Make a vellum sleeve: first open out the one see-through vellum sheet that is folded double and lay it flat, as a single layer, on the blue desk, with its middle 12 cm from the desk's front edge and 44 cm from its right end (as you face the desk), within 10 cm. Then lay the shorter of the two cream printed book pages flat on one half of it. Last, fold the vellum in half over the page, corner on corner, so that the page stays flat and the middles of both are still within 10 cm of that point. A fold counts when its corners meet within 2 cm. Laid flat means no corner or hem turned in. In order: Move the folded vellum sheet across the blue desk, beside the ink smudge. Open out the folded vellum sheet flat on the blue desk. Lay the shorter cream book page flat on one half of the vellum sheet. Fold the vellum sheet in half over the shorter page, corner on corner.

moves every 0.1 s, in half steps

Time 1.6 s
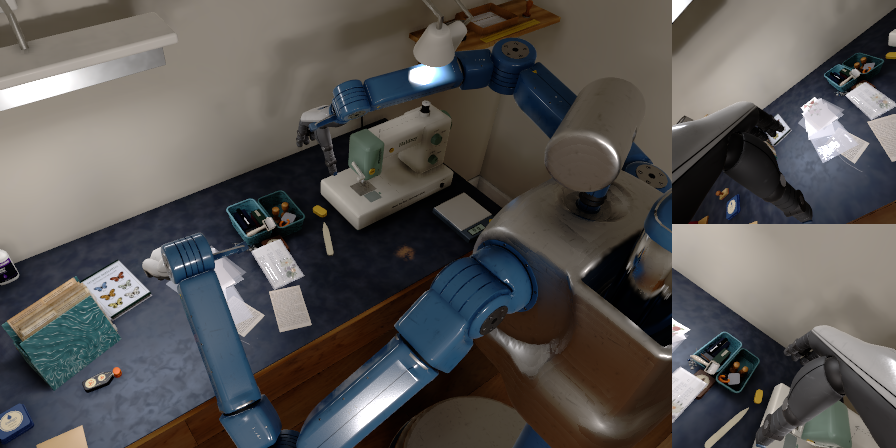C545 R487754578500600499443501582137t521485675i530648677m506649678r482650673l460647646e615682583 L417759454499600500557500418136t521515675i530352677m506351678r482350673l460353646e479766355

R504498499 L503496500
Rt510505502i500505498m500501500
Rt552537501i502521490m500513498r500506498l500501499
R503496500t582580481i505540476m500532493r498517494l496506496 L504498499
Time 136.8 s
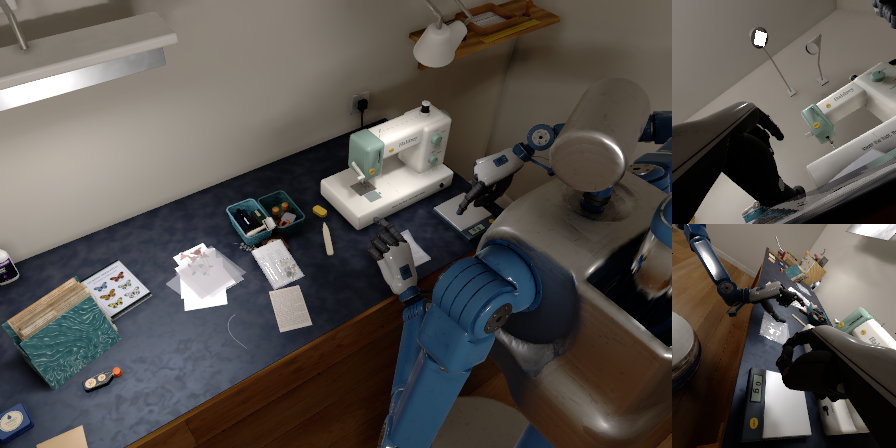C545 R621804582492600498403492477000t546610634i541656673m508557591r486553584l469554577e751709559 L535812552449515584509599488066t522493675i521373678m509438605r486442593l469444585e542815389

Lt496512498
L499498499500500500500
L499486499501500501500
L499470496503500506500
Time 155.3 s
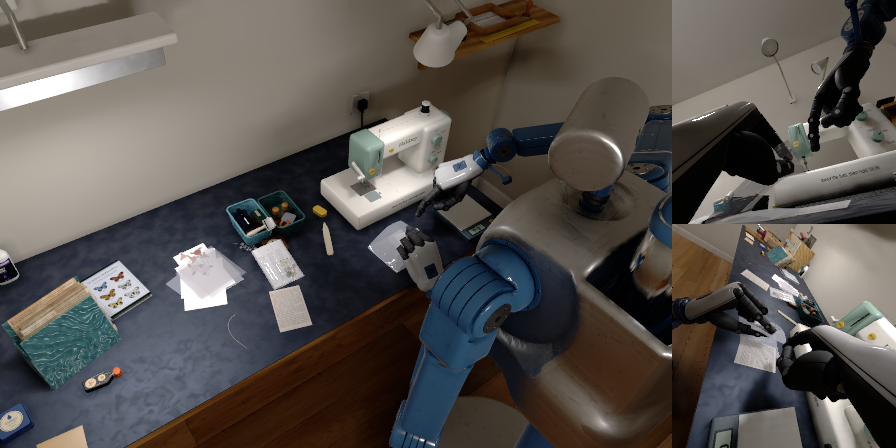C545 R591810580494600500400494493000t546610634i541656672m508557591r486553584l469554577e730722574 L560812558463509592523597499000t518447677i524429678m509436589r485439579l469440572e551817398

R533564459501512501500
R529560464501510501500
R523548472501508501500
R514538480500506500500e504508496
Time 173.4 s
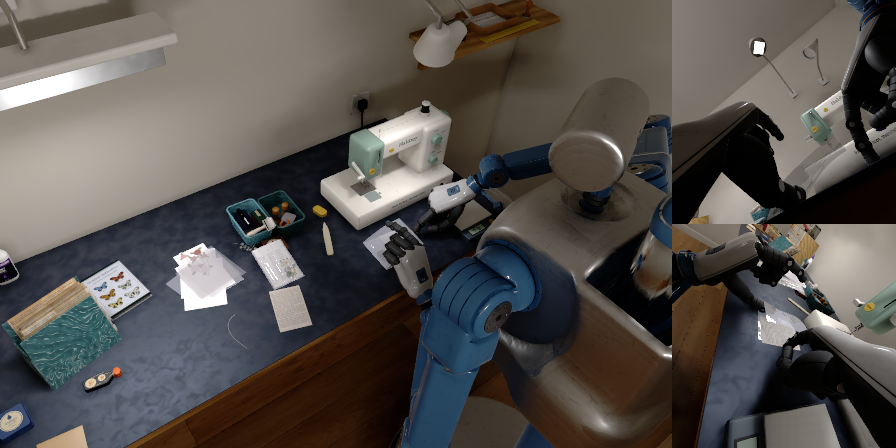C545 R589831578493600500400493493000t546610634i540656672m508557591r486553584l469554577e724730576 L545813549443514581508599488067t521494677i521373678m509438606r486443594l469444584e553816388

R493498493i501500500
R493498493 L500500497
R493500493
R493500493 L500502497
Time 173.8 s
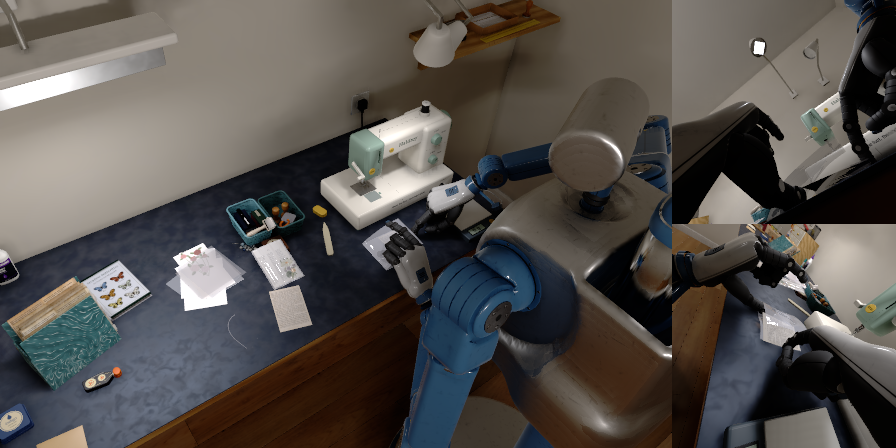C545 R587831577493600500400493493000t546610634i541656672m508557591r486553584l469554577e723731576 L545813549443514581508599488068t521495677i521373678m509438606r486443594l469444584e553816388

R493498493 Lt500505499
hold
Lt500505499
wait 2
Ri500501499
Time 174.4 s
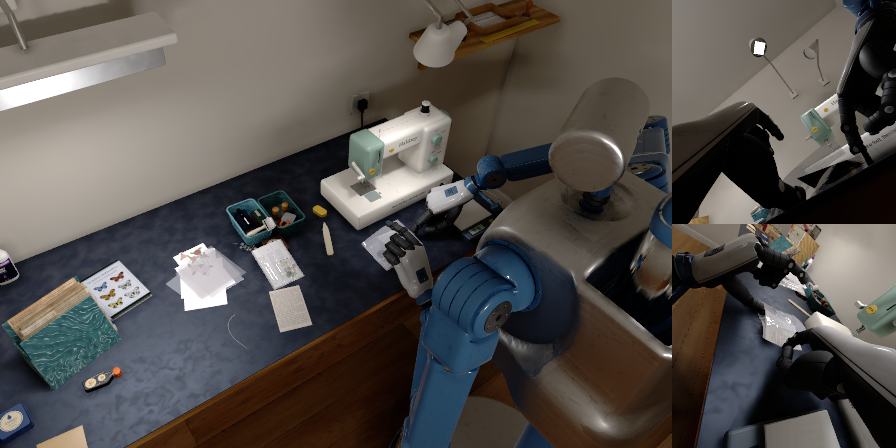C545 R587831576493600500400493493000t546610634i541656672m508557591r486553584l469554577e722732576 L545812549443514581508599488067t521493676i521373678m509438606r486443594l469444584e553816388

R500498497
hold
hold
R500496497i500500501 Lt500507500
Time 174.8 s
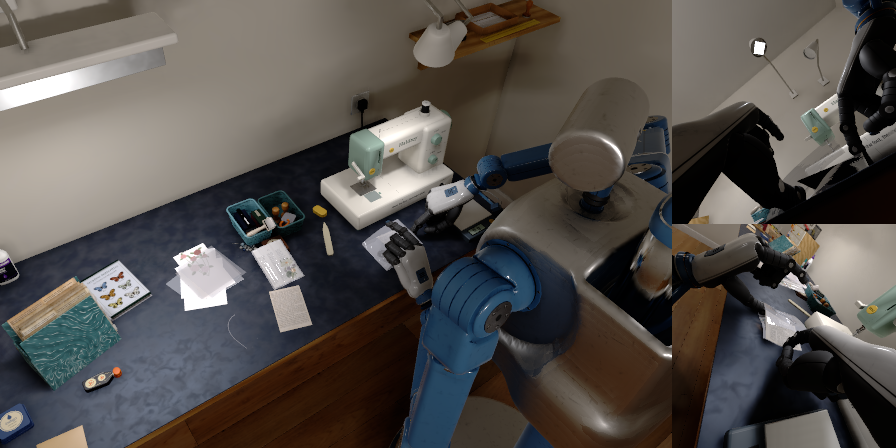C545 R587831576494600500400494493000t546610634i541657672m508557591r486553584l469554577e722732576 L545813549443514581508599488067t521493676i521373678m509438606r486443594l469444584e553816388

Ri500499501
R499496499
R499496499 Lt500505499
L499500499
hold
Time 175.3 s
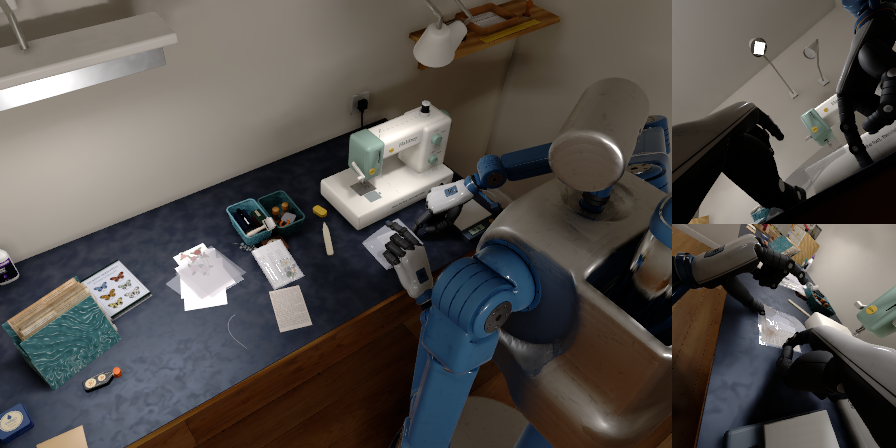C545 R587830576494600500400494493000t546610634i541656672m508557591r486553584l469554577e722731576 L545813549443514581508599488068t521495677i521373678m509438606r486443594l469444584e554816388

L500502497
hold
Lt500504499
R499496496
R496490496
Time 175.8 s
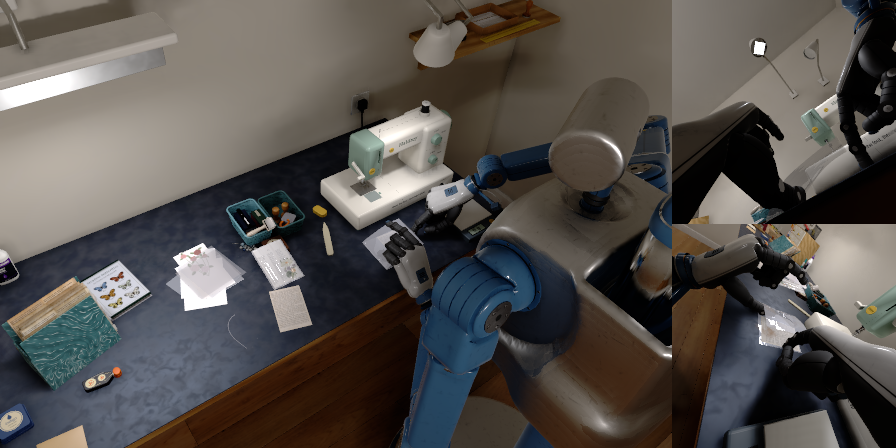C545 R587830576494600500400494493000t546610634i541656672m508557591r486553584l469554577e722731576 L545812549443514581508599489067t521494676i521373678m509438606r486443594l469444584e553816388

R493490493
R489492491
R489500489
R493506493 Lt500505500
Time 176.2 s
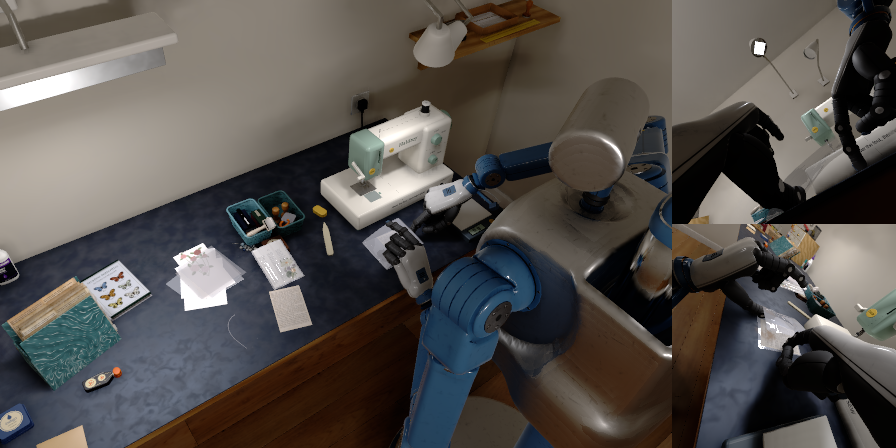C545 R585829575494600500400494493000t546610634i541656672m508557591r486553584l469554577e721732577 L545812549443514581508599489067t521493676i521373678m509438606r486443594l469444584e554816388

R497510494
hold
Lt501504499
hold
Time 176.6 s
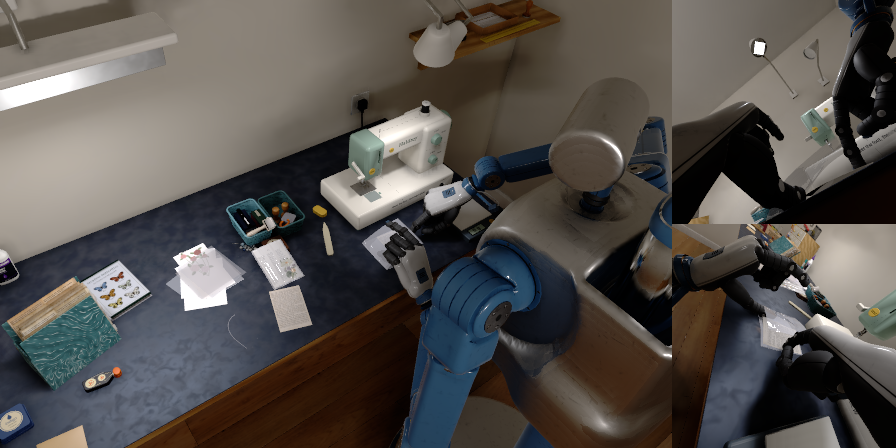C545 R585830575493600500400493493000t546610634i541656672m508557591r486553584l469554577e721733577 L545813549443514581508599489067t521494676i521373678m509438606r486443594l469444584e554816388

hold
hold
L501494496
L504492490
L509494480
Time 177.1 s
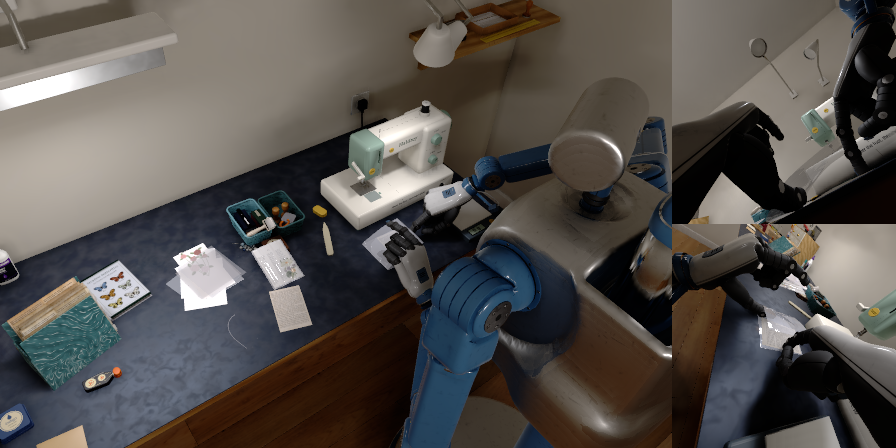C545 R585831575493600500400493493000t546610634i541656672m508557591r486553584l469554577e721733577 L545812549443514581508599488070t522497676i521373678m509438606r486443594l469444584e554816387

L515496472t500501500
L520498466t500499500
L520498466t500498501
L520498466t499497501
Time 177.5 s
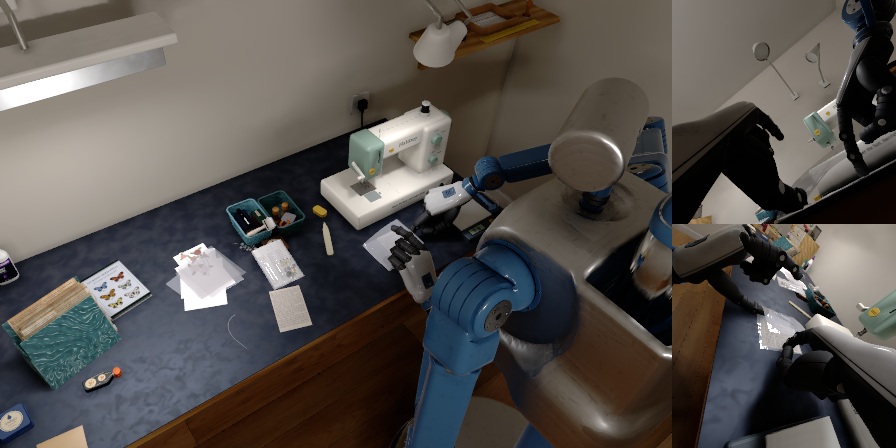C545 R585831575493600500400493493000t546610634i541656672m508557591r486553584l469554577e721733577 L548812543443514581508599488070t522496676i521373678m509438606r486443594l469444584e555815382

L519498468
L520498466
L519498468e500496480
Ri500499500 L520498466
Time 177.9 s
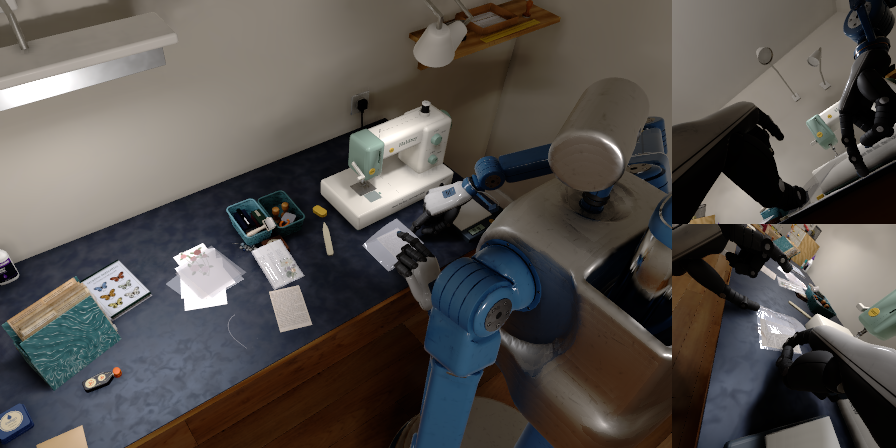C545 R585831575493600500400493493000t546610634i541656672m508557591r486553584l469554577e721733577 L553812536443514581508599488067t521494677i521373678m509438606r486443594l469444584e557814377

L517498469
L510498479
L504498490
hold
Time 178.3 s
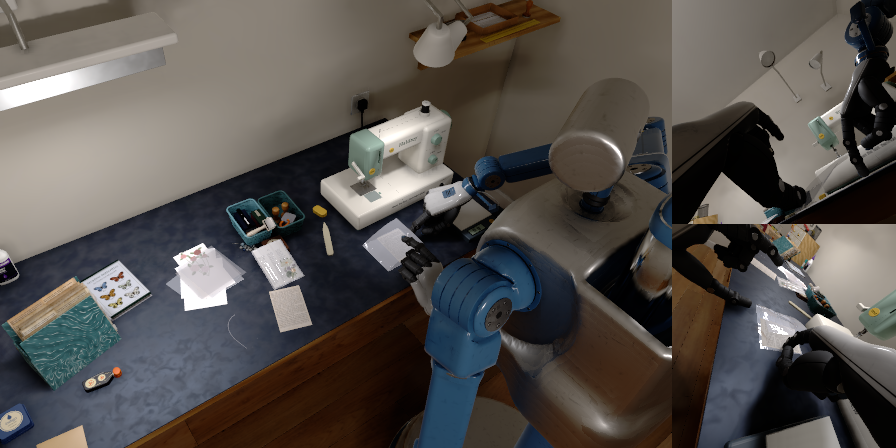C545 R585831575493600500400493493000t546610634i541656672m508557591r486553584l469554577e721733577 L555812532443514581508599489067t521494677i521373678m509438606r486443594l469444584e557813374

hold
R504490501
R510482504
R522480514
R532482522
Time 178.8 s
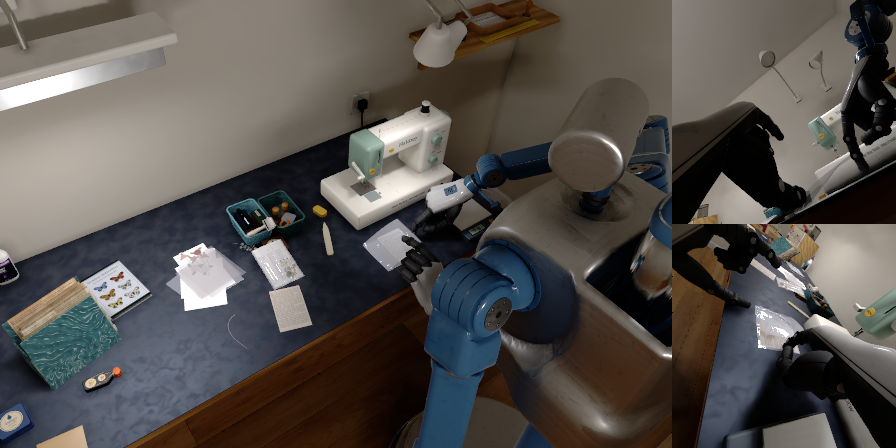C545 R587828576494600500400494493000t546610634i541656672m508557591r486553584l469554577e723731576 L555812533443514581508599489067t521494677i521373678m509438606r486443594l469444584e557813374

R538476527500498500500
R535466527500496500500
R532448527500492500500
R529434527500490500500
